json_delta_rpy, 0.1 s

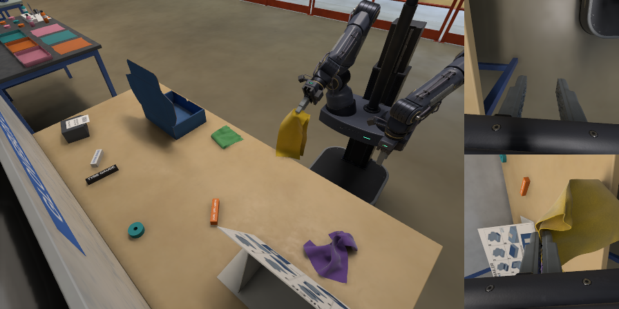R 532 -172 1016, 86 -8 -51, -51 6 -86, 2. L 492 184 911, 0 0 -100, -99 11 0, 36. Base. Camera 1386 231 1675, -52 -49 -70, -64 76 -6

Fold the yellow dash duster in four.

{"right": {"position": {"x": -4.3, "y": 0.7, "z": 0.8}, "rotation": {"roll": 0.1, "pitch": 0.4, "yaw": 0.1}, "grip": 0.00}}
